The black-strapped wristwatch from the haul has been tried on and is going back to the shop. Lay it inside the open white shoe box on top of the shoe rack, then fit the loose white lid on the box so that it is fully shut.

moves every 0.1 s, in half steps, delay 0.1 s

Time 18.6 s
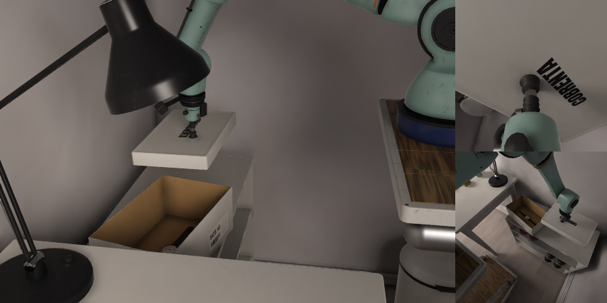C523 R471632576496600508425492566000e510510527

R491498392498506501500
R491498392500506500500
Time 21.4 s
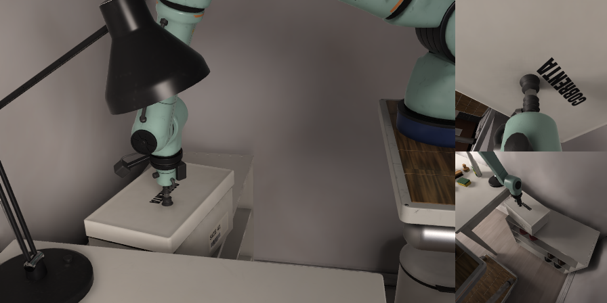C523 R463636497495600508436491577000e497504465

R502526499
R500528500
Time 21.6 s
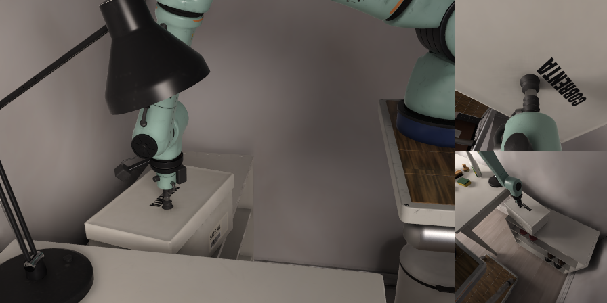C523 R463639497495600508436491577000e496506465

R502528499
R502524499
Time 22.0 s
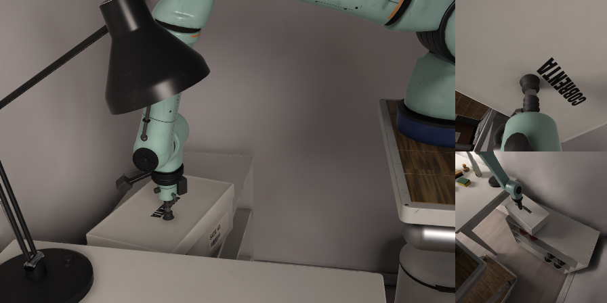C523 R463645497495600508436491577000e494512466

R500516500
R502512499
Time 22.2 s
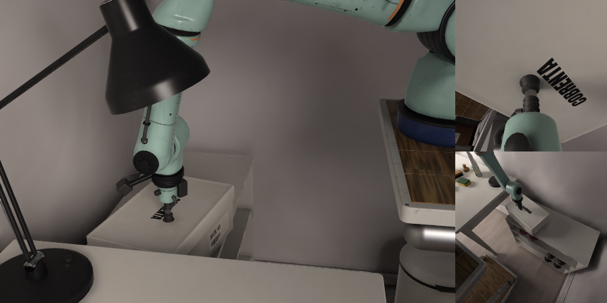C523 R463647497495600508436491577000e494513466

hold
hold
R502510499
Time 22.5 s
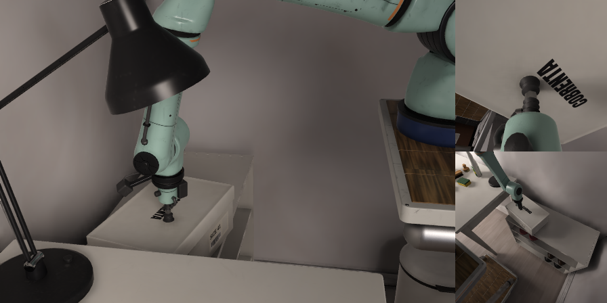C523 R463647497495600508436491577000e494513466

R502512499
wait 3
R502512499
hold
hold
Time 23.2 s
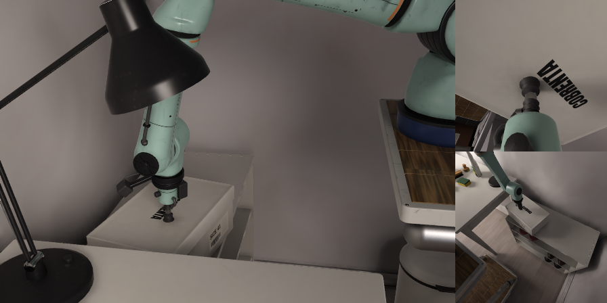C523 R463647497495600508436491577000e494513466

hold
R501508498500500500530
R501504498
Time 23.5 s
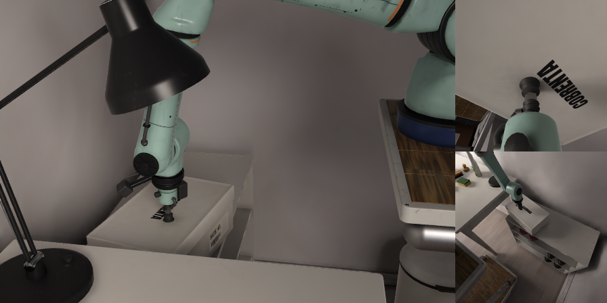C523 R463647497495600508436491577000e494513466

R501494498
R502482499
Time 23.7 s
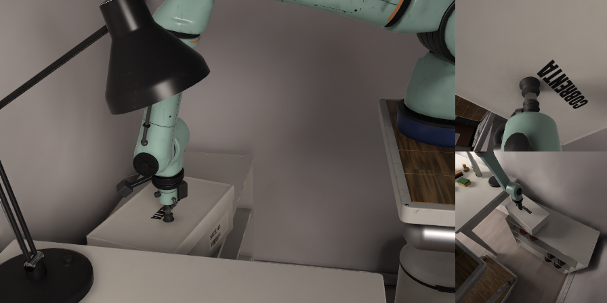C523 R463647497495600508436491577040e494513466

R502460499
R504442499501500502500
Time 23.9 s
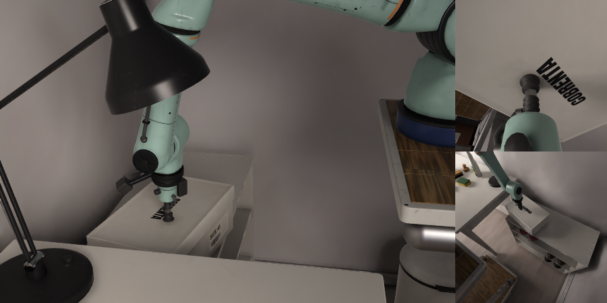C523 R463643497495600508436491577040e495509466

R514424496500496508500
R524416496500490516500
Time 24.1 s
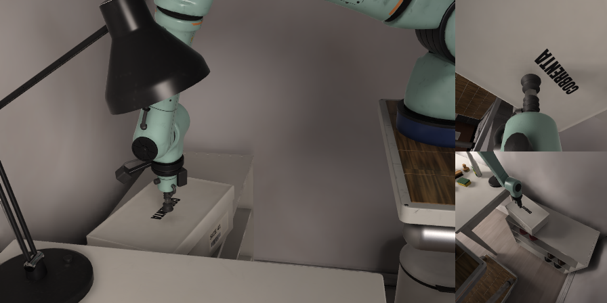C523 R463638497493599508436490576040e496506465

R532426495502486522500
R538442494503484526500
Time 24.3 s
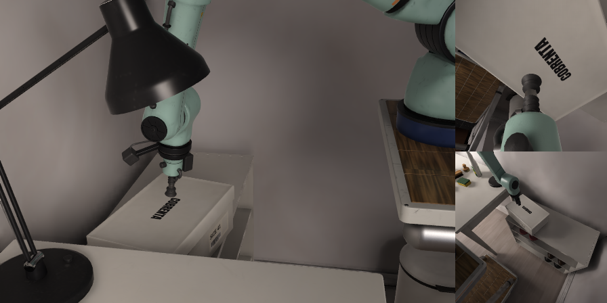C523 R466628496485599508434484573040e500496466

R540450495506484529500
R540452495506484529500
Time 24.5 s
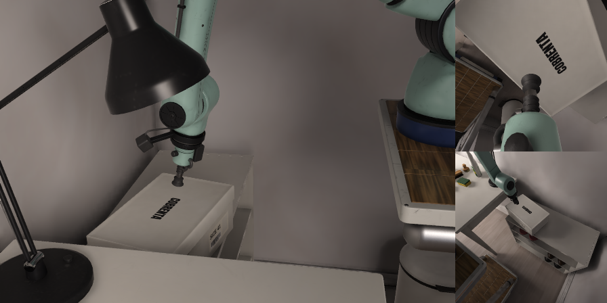C523 R470623496474596508431476569040e504488469

R540456493505484528500e528458526
R536460494507486525500e523468516
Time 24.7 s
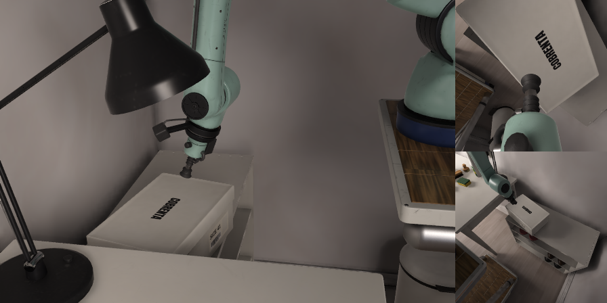C523 R475617495463593509430466564040e508482473

R528468495505488519500e516478512
R520476497504492514500
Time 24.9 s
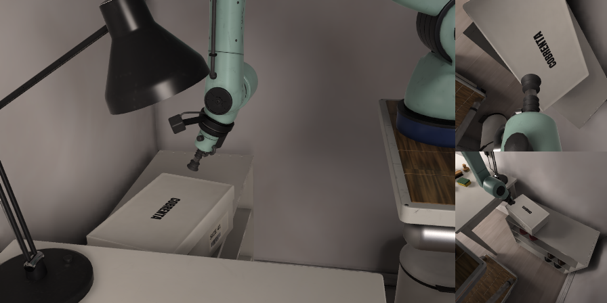C523 R478613494455589509431459559040e510478475

hold
R504496499501500502500
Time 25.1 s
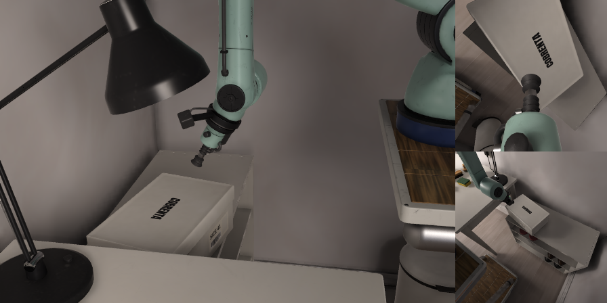C523 R480611494451587509431455557040e512476475

hold
hold
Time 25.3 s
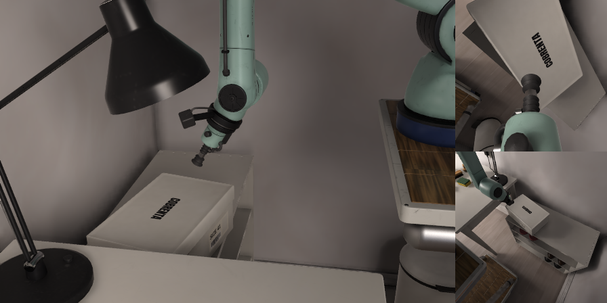C523 R480611494451586509431455557040e512476475

hold
hold
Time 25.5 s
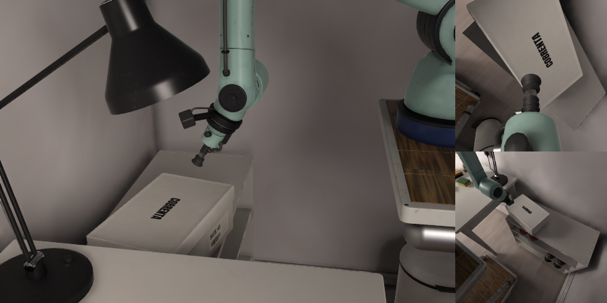C523 R480612494451586509431455557040e512476475

hold
hold
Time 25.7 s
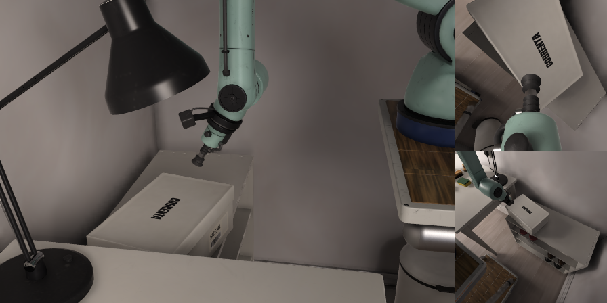C523 R480612494451587509431455557040e512476475

hold
hold
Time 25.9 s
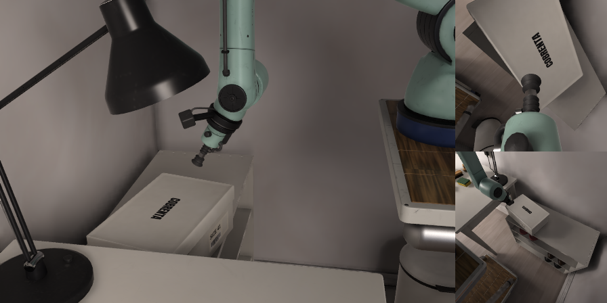C523 R480612494451587509431455557040e512476475

done
